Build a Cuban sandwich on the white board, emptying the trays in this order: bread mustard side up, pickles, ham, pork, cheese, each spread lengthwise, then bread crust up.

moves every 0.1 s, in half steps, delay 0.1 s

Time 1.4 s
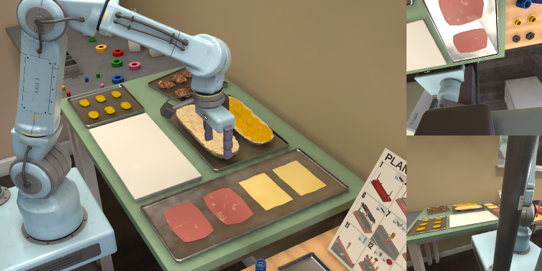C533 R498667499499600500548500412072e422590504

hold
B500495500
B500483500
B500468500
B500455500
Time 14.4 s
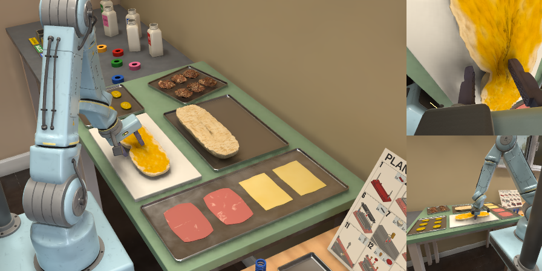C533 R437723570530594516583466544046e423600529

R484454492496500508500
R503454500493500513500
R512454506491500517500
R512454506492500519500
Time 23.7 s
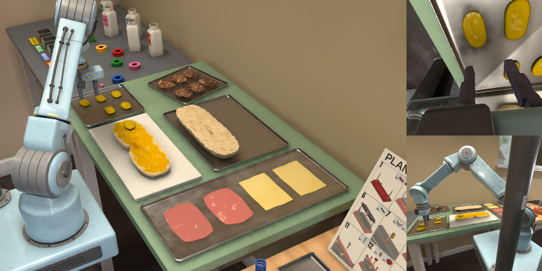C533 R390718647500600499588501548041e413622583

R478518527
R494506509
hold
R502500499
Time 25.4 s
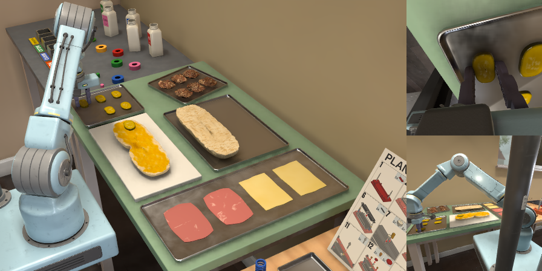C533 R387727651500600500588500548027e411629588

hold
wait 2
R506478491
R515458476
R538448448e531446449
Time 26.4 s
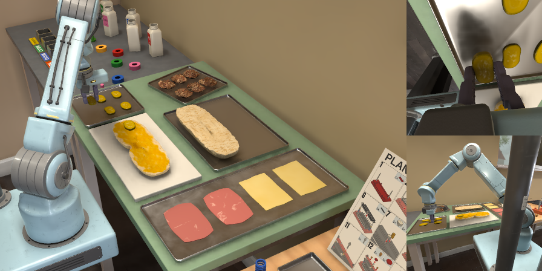C533 R402715630500600500588500548027e421612569

R575488397e529452420
R575494397e526458422
R574496399500502500500e523464425
R574502399
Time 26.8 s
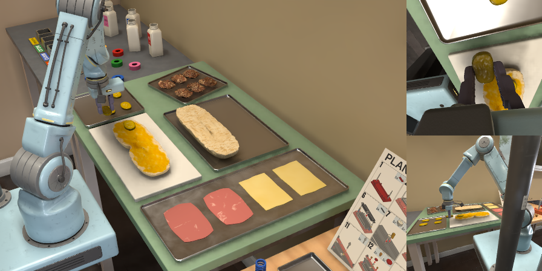C533 R418713608499600500588500547027e427602552

R572506403499500498500
R565514410499500498500
R551520428
R531526459
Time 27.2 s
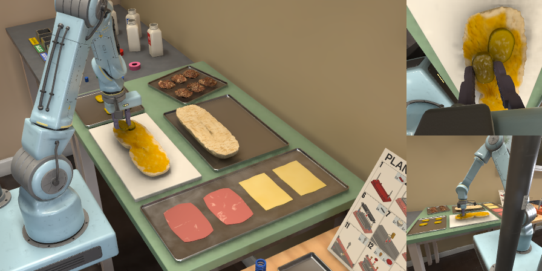C533 R432716589500600500588500547027e431598541

R513528485500500500514
R502520499
R500506500
hold
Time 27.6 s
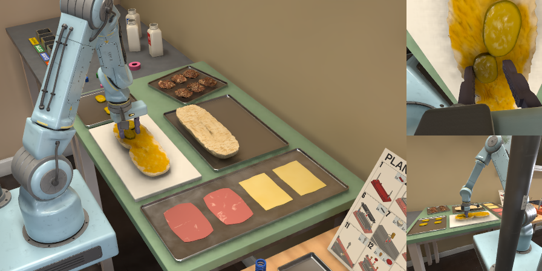C533 R433719587500600500588500547040e432600542

hold
hold
R498484507
R492470519
R479470549
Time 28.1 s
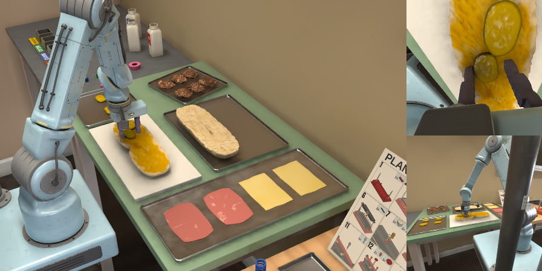C533 R433717588500600500588500547041e431599541

R464478578
R455488600
R453496606500498500500
R454504608
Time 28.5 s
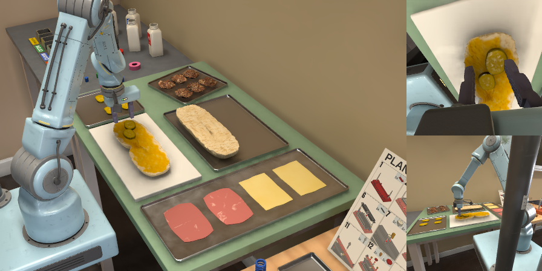C533 R425713605500600500588500547041e429603552

R451508608
R452516605
R457522598
R467526575
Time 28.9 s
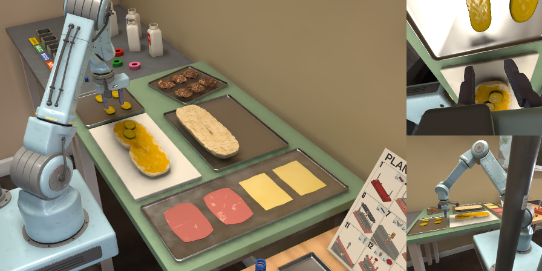C533 R415716628500600500588500548041e426613569

R478528550
R490520523
R498506507500498500500
hold
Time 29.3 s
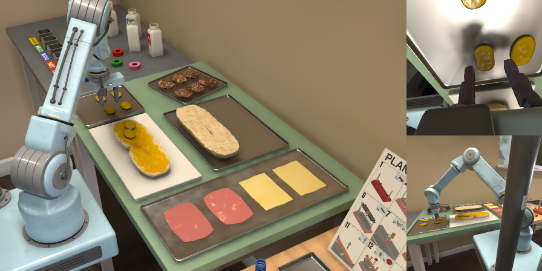C533 R411721637500600500588500548041e425618575

hold
R499516496
R498530494
R499534496
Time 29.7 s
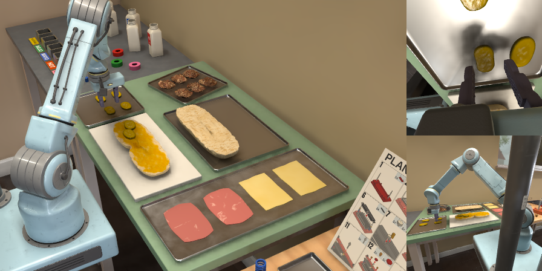C533 R411722637500600500587500549041e425619576

R500526497
R502514499
hold
hold
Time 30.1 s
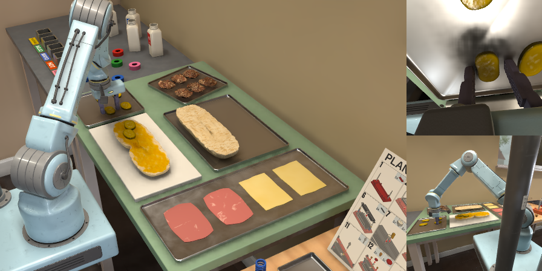C533 R411727636500600500587500549041e425621578

R500500500500500500485
hold
hold
hold
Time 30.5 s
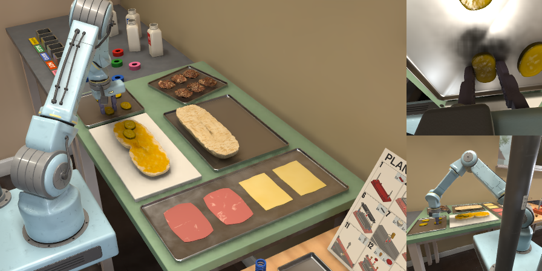C533 R411727636500600500587500549026e425621578

hold
hold
R504478492
R513456477
R532446446
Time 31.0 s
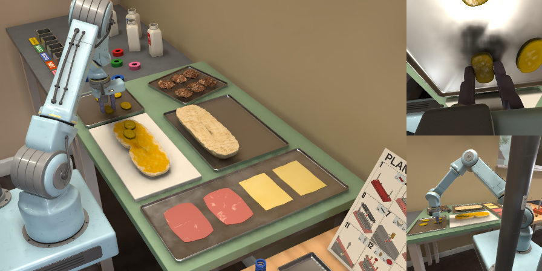C533 R412722634500600500587500549026e426618574

R548452418500502500500
R559462399
R564474393
R566486392
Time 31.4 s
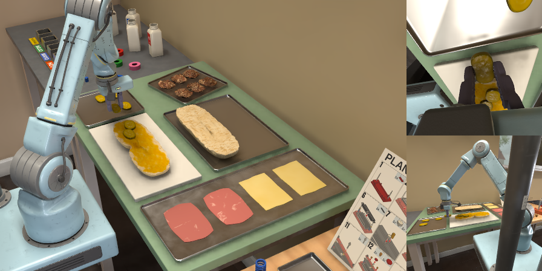C533 R424714614500600500588500548026e430606556

R565492390
R565498390e518472421
R564504393500502500500
R558514405
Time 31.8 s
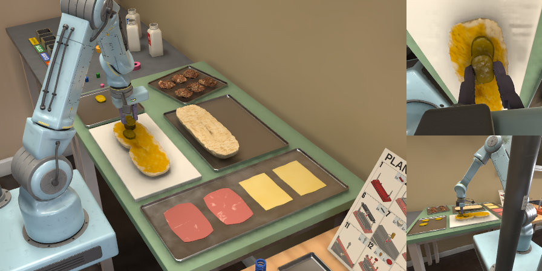C533 R438713591500600500588500547026e433599539

R546520422
R526526455
R511528482499500498515
R502520499
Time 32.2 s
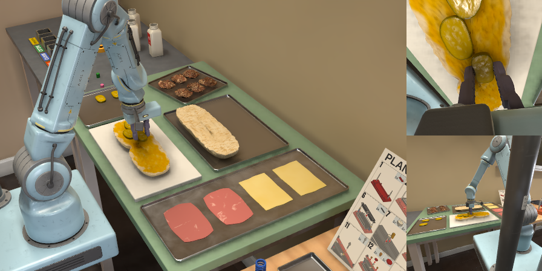C533 R445719580500600500588500547028e437599536

hold
hold
R500500500
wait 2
R494484509
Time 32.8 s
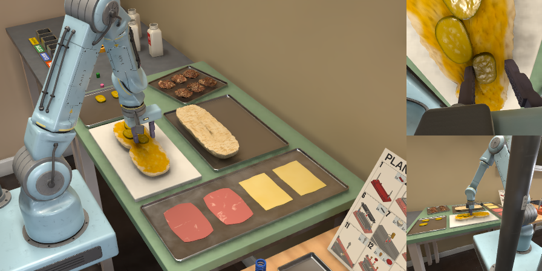C533 R445720580500600500588500547041e437599537

R487470525
R468470557
R452480585
R440488603
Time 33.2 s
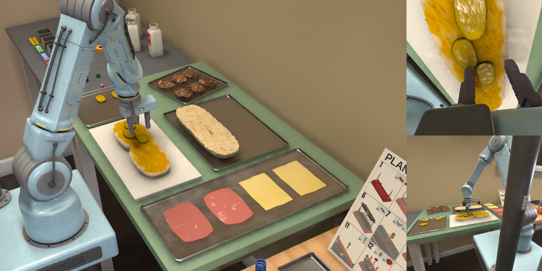C533 R438714591500600500588500547041e433599540

R437494609501498502500
R437498609
R437500611
R435502613500500500500
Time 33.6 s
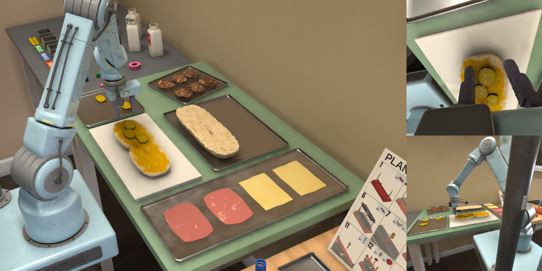C533 R424713615500600500588500548041e430606556

R438506610
R437508609
R437510609
R437514609
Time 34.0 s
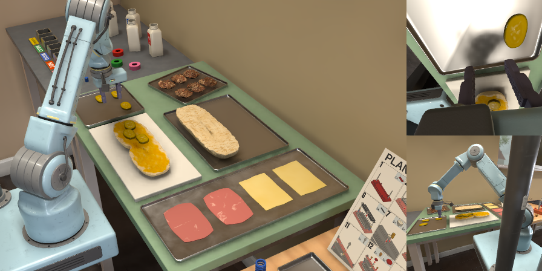C533 R410715638500600500588500548041e425616573

R442518602
R454524581
R467526558501498502500
R486516528
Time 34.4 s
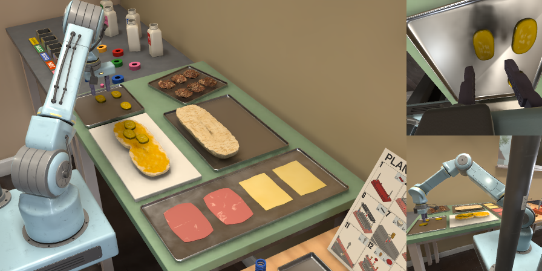C533 R400720656500600500588500548041e418629587

R497504510500500500500
hold
R500500500
R502504499
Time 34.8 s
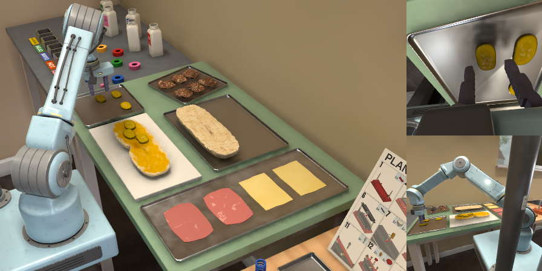C533 R399720657500600500587500548041e417630588

R502514499
R500528500
R500532500
R499528498
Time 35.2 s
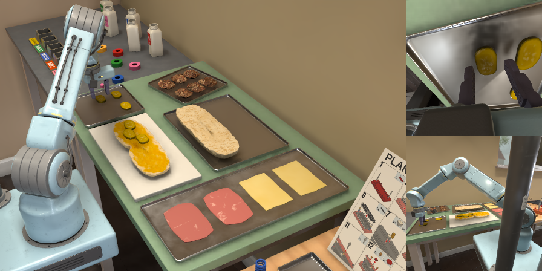C533 R400725657500600500587500548041e417632589

R499516498
hold
hold
R500498500500500500485
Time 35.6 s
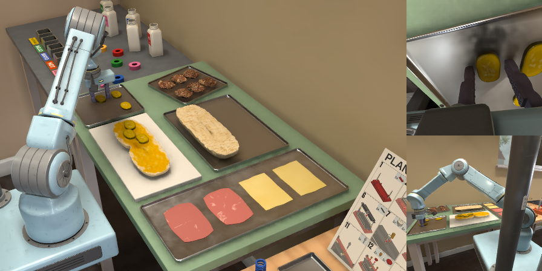C533 R399727657500600500588500548041e417633590

hold
hold
hold
hold
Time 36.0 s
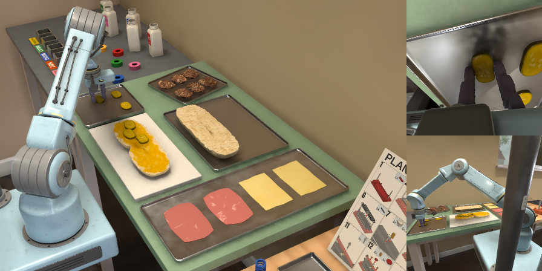C533 R399727657500600500588500548027e417633590

hold
R509478488
R519458468
R537450434e533438442
R554458406
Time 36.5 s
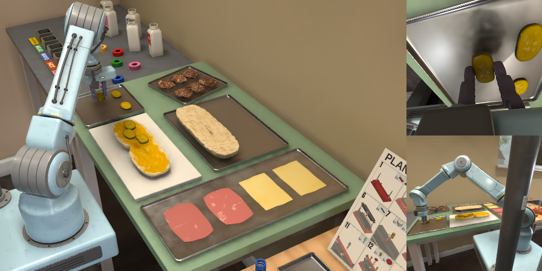C533 R403720650500600500588500548027e421625583

R566468389
R566476382
R566484382500500500500
R567488381
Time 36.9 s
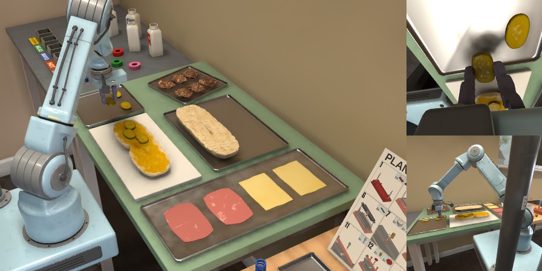C533 R418714626500600500588500548027e429610564

R567492383500502500500
R567494381
R567496381
R567500383
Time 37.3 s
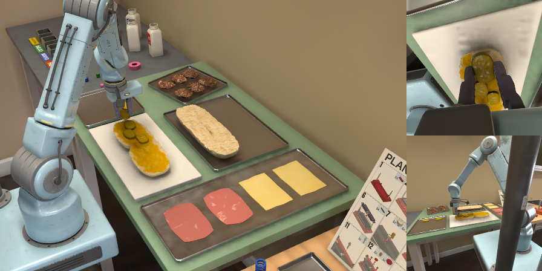C533 R432713600500600501588500547027e432601545

R569504382
R567508383
R560512397
R552518410499502498500
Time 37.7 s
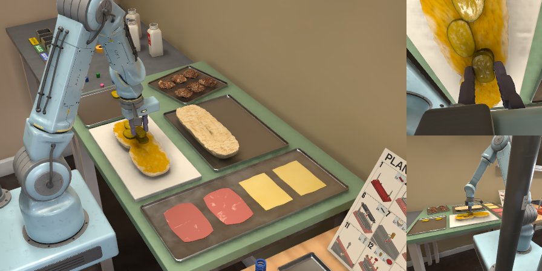C533 R447714576499600501588500547027e434597530

R532526443
R515530476497500500514
R504520495
R500506500500500500500
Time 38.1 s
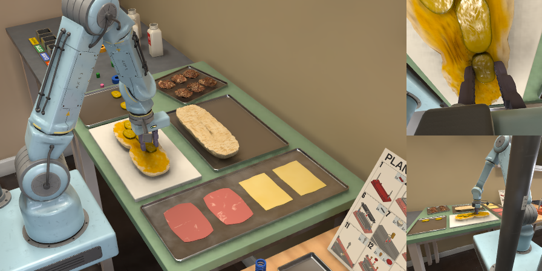C533 R451720568500600500588501547035e438598529

hold
hold
hold
hold
R497484512
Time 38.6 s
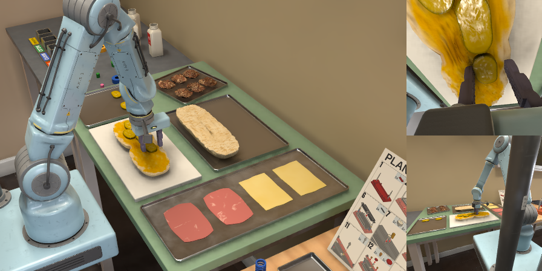C533 R451719568500600500588500547041e438598529

R490470530499500498500
R477470565496498498500
R464480601493498498500
R457488621492500496500
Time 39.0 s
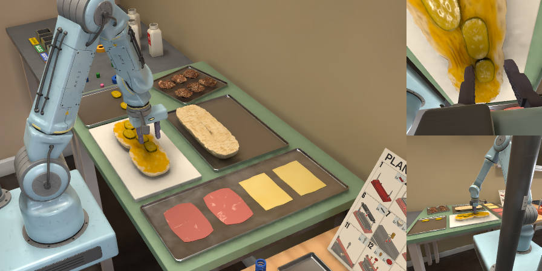C533 R448714578501600498588500547041e435598535

R453494624492500496500
R455498625493500498500
R456502627495500496500
R454506628494498495500
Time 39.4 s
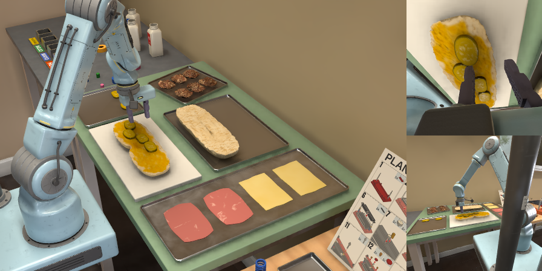C533 R438713605503600492588501547041e434606554

R454510628492498496500
R456516624493500498500e488568597
R457518618495500496500e483572593
R466524594495500496500
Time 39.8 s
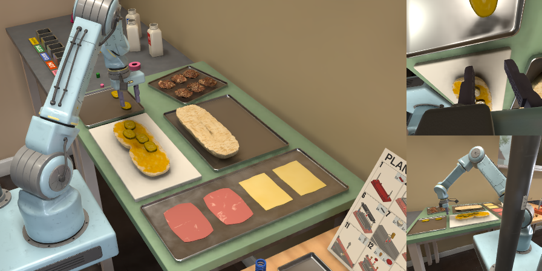C533 R428716632507599487588501548041e430620575

R475528567
R490518533
R498506511
hold
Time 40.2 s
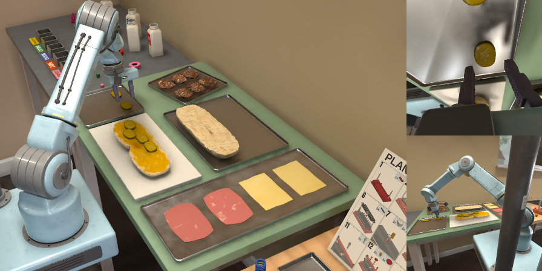C533 R423720644508598485588500548041e428627583

hold
R500514497
R499528496
R500534497
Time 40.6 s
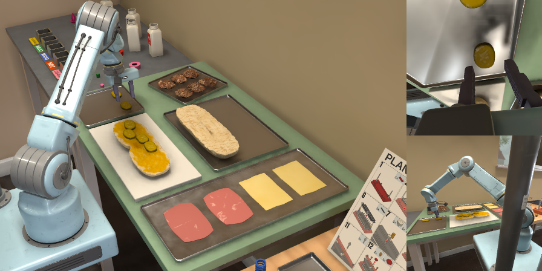C533 R423722644508599485588500548041e428628583

R500526497
R500514497
R500506500
hold
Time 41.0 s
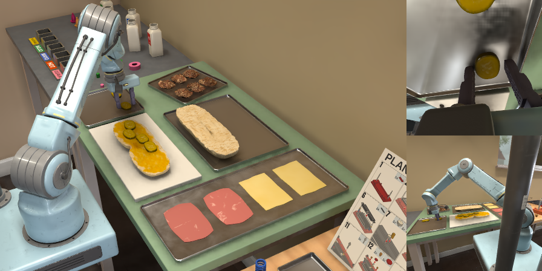C533 R423727643508599485588500548041e429630584

R500500500500500500485
hold
hold
hold
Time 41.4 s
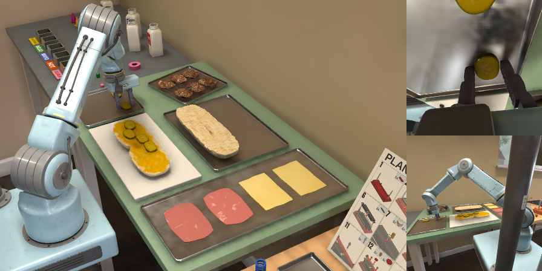C533 R423727643508599485588500548027e429630584

hold
hold
R504480489
R509458473
R518450438
